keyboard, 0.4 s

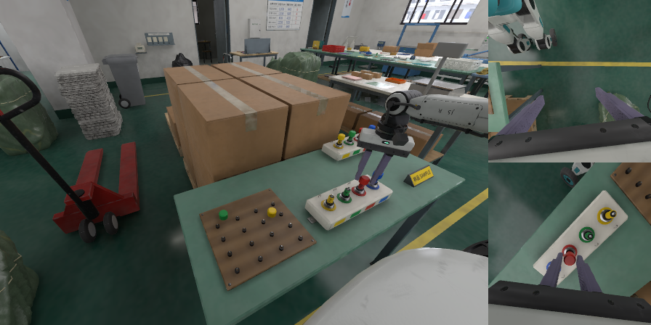R 415 425 491, 0 100 0, -88 0 48, 35. L -479 246 0, 0 100 0, -82 0 -58, 128. Base. Camera 527, 0 59 81, 100 0 0

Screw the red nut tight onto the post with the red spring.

R> q3 x15
